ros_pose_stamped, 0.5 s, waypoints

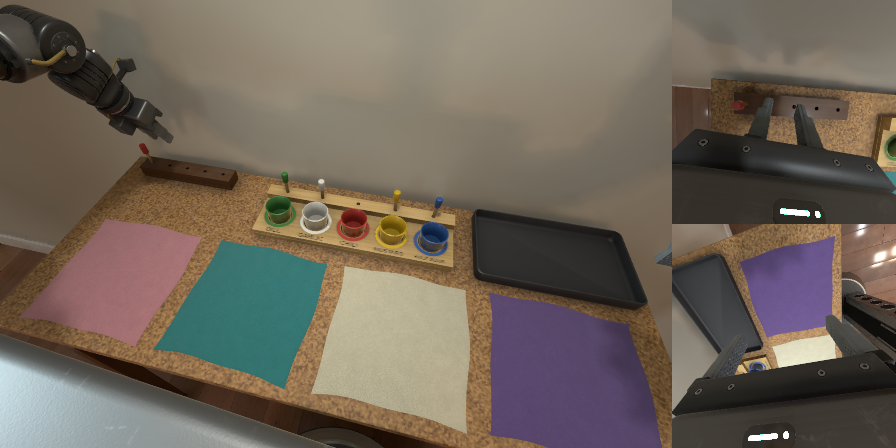R 400 -330 1093, 0 0 -100, -100 -1 0, 110. L 634 597 978, 42 -4 -91, -9 -100 0, 31. Base. Head 16 51. Camera 123 21 1444, 61 17 -78, 27 -96 0
right_pose: {position: {x: 0.4000, y: -0.3301, z: 1.0933}, orientation: {x: -0.710, y: 0.704, z: -0.003, w: 0.000}}
right_gripper: {position: 0.1100}
left_pose: {position: {x: 0.6343, y: 0.5965, z: 0.9784}, orientation: {x: 0.975, y: -0.042, z: 0.217, w: 0.011}}
left_gripper: {position: 0.0312}
base: {forward: 0.0000, left: 0.0000, turn_left: 0.000}
head: {pan: 0.275, tilt: 0.889}

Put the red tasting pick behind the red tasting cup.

right_pose: {position: {x: 0.3996, y: -0.3298, z: 1.0926}, orientation: {x: -0.710, y: 0.704, z: 0.001, w: 0.001}}
left_pose: {position: {x: 0.6359, y: 0.6645, z: 0.9584}, orientation: {x: 0.976, y: -0.021, z: 0.215, w: 0.003}}
base: {forward: 0.0000, left: 0.0000, turn_left: -0.001}
